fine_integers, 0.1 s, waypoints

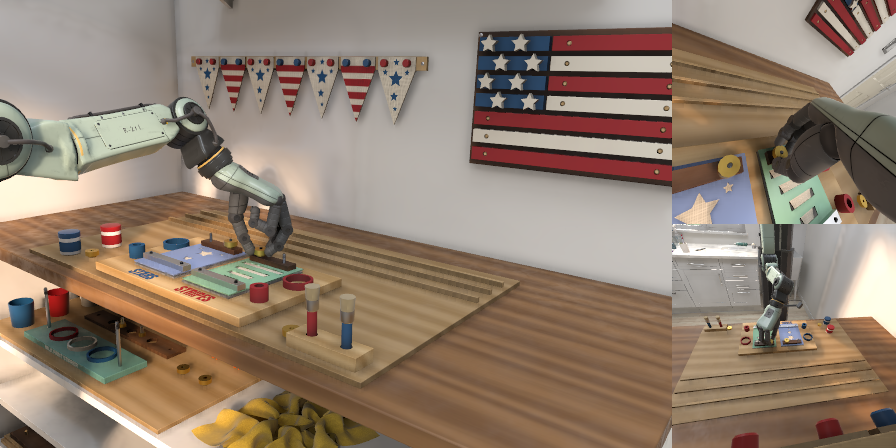R 561 193 64, 3 0 -100, 94 -33 3, 16, tips 19 38 148, 31 75 150, 8 73 149, -13 51 67. Base. Camera 192 -825 380, 45 86 -24, 89 -45 2
56088,19312,6447,25436,18105,393,1636,1907,3841,14832,3117,7473,15010,756,7302,14923,-1334,5131,6707,0,0,0

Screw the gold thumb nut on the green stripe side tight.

56256,19478,6537,29651,9577,139,269,2172,5215,14429,2976,6734,14798,721,6762,14669,-1332,5135,6699,-96,0,0
